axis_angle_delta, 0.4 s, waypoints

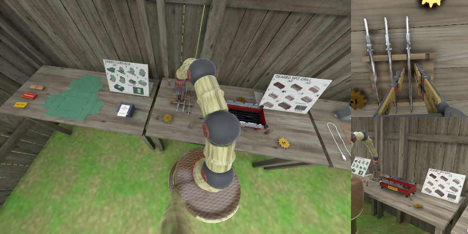R 693 19 34, 0 0 -100, 36 93 0, 30. Base. Camera 44 180 922, 46 -9 -88, -18 -98 0

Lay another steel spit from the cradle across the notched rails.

position: 0.0 0.0 0.0; rotation: -0.11 0.12 0.99 0.5; gripper: 0.0
base: 0.0 0.0 0.0
